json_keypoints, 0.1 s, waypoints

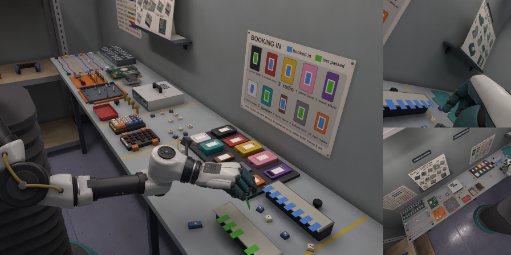R 540 -575 111, 52 -40 -75, 48 -59 65, 9, tips 15 29 124, 16 64 125, 6 44 75, -10 40 66, -22 39 60. Base. Camera 96 -998 634, 48 73 -49, 84 -54 1
{"arm": {"points": [476.8, -527.5, 201.7, 532.6, -566.6, 101.8, 546.6, -584.0, 120.8], "thumb": [15.0, 29.5, 124.4], "index": [15.5, 64.0, 125.2], "middle": [6.2, 43.5, 74.5], "ring": [-9.9, 40.2, 66.4], "little": [-21.7, 38.9, 59.9]}, "base": [0.0, 0.0, 0.000]}

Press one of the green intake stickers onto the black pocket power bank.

{"arm": {"points": [476.8, -529.6, 200.6, 532.3, -568.5, 100.5, 546.7, -586.3, 119.9], "index": [15.4, 64.2, 125.2], "middle": [6.0, 43.6, 73.6], "ring": [-10.7, 40.2, 65.9], "little": [-21.2, 39.4, 59.2]}, "base": [-1.2, -5.1, 0.024]}
